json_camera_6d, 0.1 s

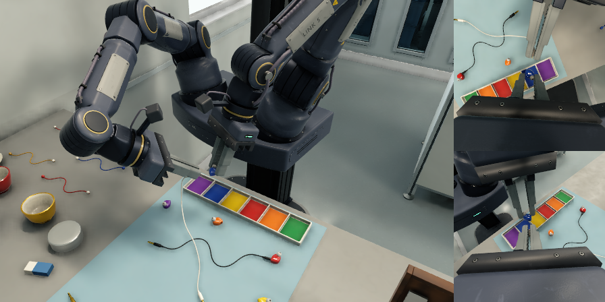R -70 41 729, 74 33 58, 33 57 -75, 4. L -19 32 753, -31 84 44, -48 -54 69, 18. Camera 581, 1 -79 -61
{"right": {"position": [-0.070, 0.041, 0.729], "rotation": [0.579, -0.750, -0.320, 0.332, 0.575, -0.748], "gripper": 0.004}, "left": {"position": [-0.019, 0.032, 0.753], "rotation": [-0.819, -0.002, -0.574, -0.484, -0.537, 0.691], "gripper": 0.018}}

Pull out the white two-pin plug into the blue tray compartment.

{"right": {"position": [-0.056, 0.046, 0.747], "rotation": [0.570, -0.778, -0.265, 0.421, 0.553, -0.719], "gripper": 0.000}, "left": {"position": [-0.004, 0.030, 0.749], "rotation": [-0.888, -0.061, -0.456, -0.349, -0.557, 0.754], "gripper": 0.000}}
